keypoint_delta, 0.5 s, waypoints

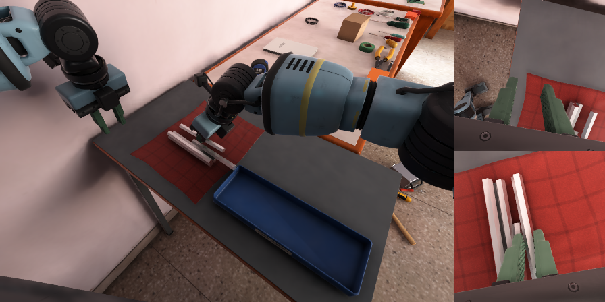R -63 406 394, -38 88 28, 62 1 79, 13. L -267 332 362, -11 99 8, 62 1 79, 31. Base. Head 8 50. Camera 442, 0 77 64, 100 0 0

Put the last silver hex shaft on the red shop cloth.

R506512514504500505497500496 L501500500499499500500499500 B500500500 E500501
